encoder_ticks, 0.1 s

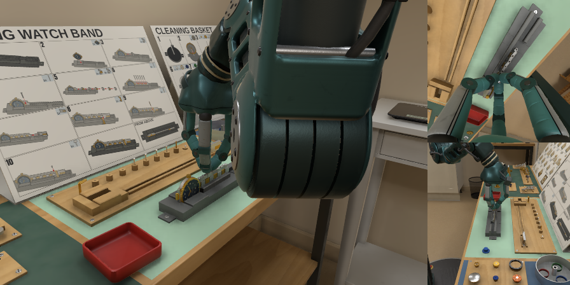R joints 72 2 113 30 -88 135, 238 -307 61, 0 0 -100, -94 35 0, 0, tips 0 -7 152, 7 4 152, -7 4 152. Torso joints 779. Base. Camera 88 206 295, 25 -90 -35, -96 -28 3
2866,2066,3338,2391,1049,3582,0,0,-7,152,7,4,152,-7,4,152,779,0,0,2048

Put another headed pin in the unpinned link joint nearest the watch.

2867,2066,3339,2391,1049,3582,0,0,-5,151,5,3,152,-5,2,151,779,0,0,2048
